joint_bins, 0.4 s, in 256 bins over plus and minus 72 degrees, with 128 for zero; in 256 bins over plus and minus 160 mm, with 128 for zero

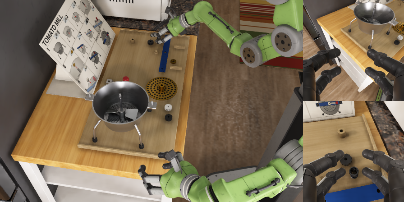R joints 68 -32 59 68 53 -66 59, 375 -591 60, 67 -37 -64, -48 -88 0, 30, tips 18 -23 147, 18 23 147, -18 23 147, -18 -23 147. L joints 23 -13 55 77 103 -129 73, 535 167 222, 38 -72 -58, -88 -47 0, 44, tips 18 30 146, 18 -30 146, -18 -30 146, -18 30 146. Torso joints 836. Base. Camera 629 595 1003, -12 -64 -76, -98 19 0

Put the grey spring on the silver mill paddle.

128 128 128 128 128 128 128 32 128 134 128 128 123 128 128 122 128 128 135 128 128 128 128 128 128 128 128 90 128 128 128 128 128 128 128 128 128 128 128 128 128 128 128 128
